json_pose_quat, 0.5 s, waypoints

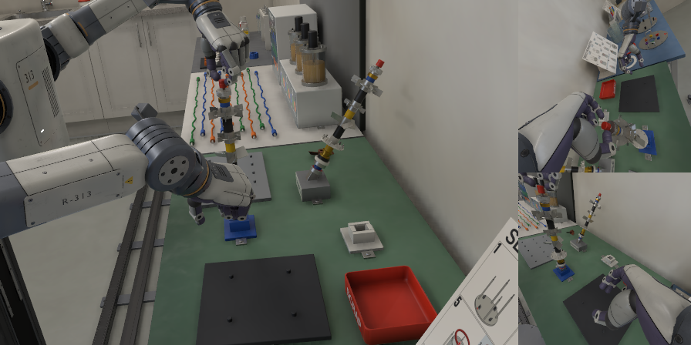R 443 -252 203, -19 41 -89, 91 42 0, 40, tips 15 19 125, 24 74 125, 7 74 126, -10 40 66, -22 39 60. L 475 17 335, 0 0 -100, -50 86 0, 14, tips 17 -26 106, 17 -68 108, 6 -43 74, -10 -39 64, -22 -39 58. Camera 491 -976 612, 3 90 -43, 99 -8 -9
{"right": {"position": [0.443, -0.252, 0.203], "rotation": [0.197, -0.522, -0.820, -0.124], "gripper": 0.040, "thumb": [0.015, 0.019, 0.125], "index": [0.024, 0.074, 0.125], "middle": [0.007, 0.074, 0.126], "ring": [-0.010, 0.040, 0.066], "little": [-0.022, 0.039, 0.060]}, "left": {"position": [0.475, 0.017, 0.335], "rotation": [0.000, -0.260, 0.966, 0.002], "gripper": 0.014, "thumb": [0.017, -0.026, 0.106], "index": [0.017, -0.068, 0.108], "middle": [0.006, -0.043, 0.074], "ring": [-0.010, -0.039, 0.064], "little": [-0.022, -0.039, 0.058]}}

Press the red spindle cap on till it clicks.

{"right": {"little": [-0.021, 0.039, 0.060]}, "left": {"position": [0.474, 0.018, 0.350], "rotation": [0.002, -0.260, 0.965, -0.038], "middle": [0.006, -0.043, 0.073], "ring": [-0.010, -0.040, 0.066], "little": [-0.021, -0.039, 0.059]}}
